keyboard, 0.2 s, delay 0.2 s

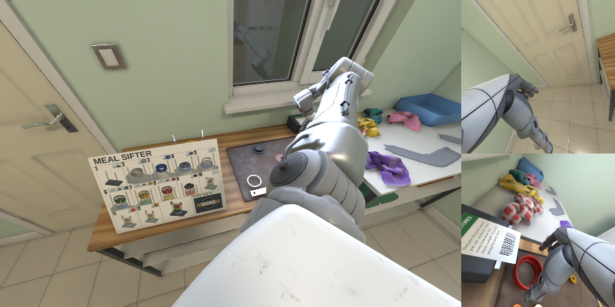R 467 557 730, 0 100 0, 99 0 -12, 62, tips 10 -2 134, 16 104 136, 7 47 80, -11 43 72. L -622 254 -160, 0 100 0, 78 0 -62, 104, tips 9 10 133, 25 -112 135, 6 -113 135, -11 -113 131. Base. Head -51 45. Camera 626, 0 71 70, 100 0 0

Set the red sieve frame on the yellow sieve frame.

R> a1 f1 x1
